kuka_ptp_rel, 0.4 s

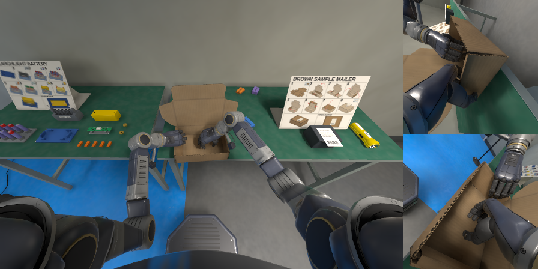R joints 20 40 -52 73 58 -79 -71, 505 -40 21, 16 -7 -99, -10 99 -8, 35, tips 15 22 124, 21 72 125, 3 72 125, -13 73 122, -27 74 109. L joints -4 11 11 94 39 -73 -107, 526 134 39, 62 4 -78, -7 100 0, 25, tips 16 -31 123, 21 -72 125, 4 -70 125, -12 -67 122, -28 -69 109. Torso joints 593. Base. Head 0 53. Camera 106 -1 646, 61 0 -80, 0 -100 0

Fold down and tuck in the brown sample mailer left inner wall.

R: PTP_REL {A1 -0.04, A2 0.03, A3 0.01, A4 -0.06, A5 0.01, A6 0.02, A7 0.00}
R: GRIP(39.7)
L: PTP_REL {A1 0.65, A2 -2.85, A3 0.80, A4 -0.38, A5 5.46, A6 4.94, A7 -6.13}
L: GRIP(5.0)
L: SET_thumb({thumb_x 0.1, thumb_y -5.5, thumb_z -1.4})
L: SET_index({index_x 0.2, index_y 4.0, index_z -0.3})
L: SET_middle({middle_x 0.0, middle_y 2.6, middle_z -0.6})
L: SET_ring({ring_x 0.0, ring_y 1.7, ring_z 0.0})
L: SET_little({little_x 0.8, little_y 2.7, little_z 0.0})
